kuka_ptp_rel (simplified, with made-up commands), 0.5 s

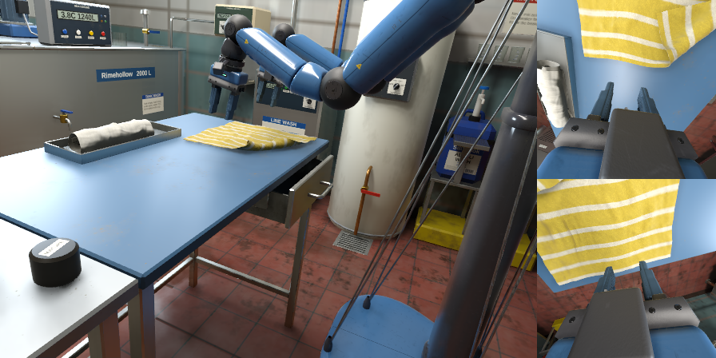R joints -8 32 83 -1 -105 -83, 641 -148 977, 18 0 -98, 98 1 18, 45. L joints -7 32 84 -1 -105 -84, 640 153 978, 18 0 -98, -98 0 -18, 45. Torso joints 720. Base. Camera 96 1035 1194, 37 -86 -37, -90 -43 10

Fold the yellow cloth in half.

R: PTP_REL {A1 -0.12, A2 0.17, A3 -0.37, A4 -0.08, A5 0.13, A6 0.09}
L: PTP_REL {A1 0.15, A2 0.10, A3 -0.31, A4 0.10, A5 0.17, A6 -0.10}
SET_base({forward -37.8, left -56.9, turn_left 0.02})
